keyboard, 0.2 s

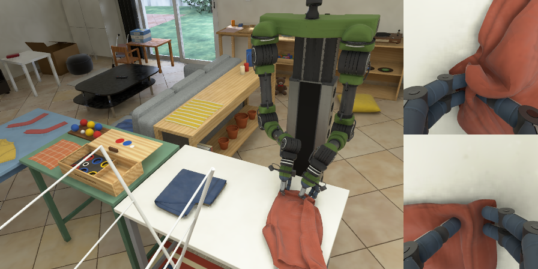R 313 1052 1137, 1 100 -1, 47 0 88, 25, tips 0 -21 145, 12 22 147, -12 21 147. L 409 1053 1072, 0 100 0, -90 0 -43, 6, tips 0 13 143, 12 -9 144, -12 -11 144. Base. Camera 1852, -5 52 85, 100 9 0

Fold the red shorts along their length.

R> a1 r1 s1 x25 thumb 0 18 -8 index 0 -12 -5 middle 0 -12 -5 L> z12 thumb 0 5 1 index 0 -5 1 middle 0 -5 1
